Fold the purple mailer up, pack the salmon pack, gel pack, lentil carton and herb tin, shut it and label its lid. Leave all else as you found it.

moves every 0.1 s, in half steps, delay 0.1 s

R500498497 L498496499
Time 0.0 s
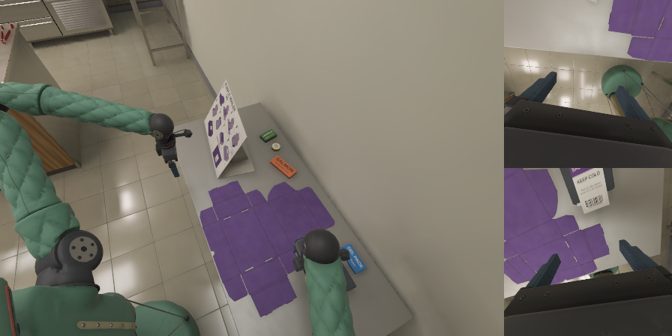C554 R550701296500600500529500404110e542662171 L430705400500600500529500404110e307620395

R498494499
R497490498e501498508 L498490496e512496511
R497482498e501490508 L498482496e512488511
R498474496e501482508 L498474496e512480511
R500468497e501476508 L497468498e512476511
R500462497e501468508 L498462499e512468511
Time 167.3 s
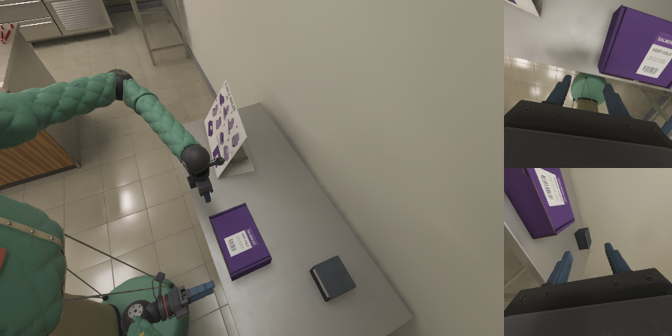C554 R480712285590518540516402507060e494666162 L465707366500600500542500409060e376649455

hold
hold
hold
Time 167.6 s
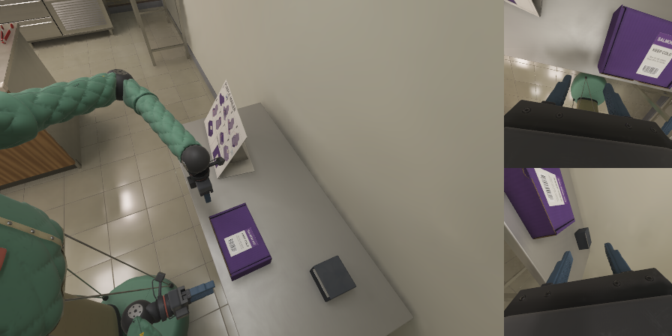C554 R480712285590518540516402507060e494666162 L465707366500600500542500409060e376649455

done
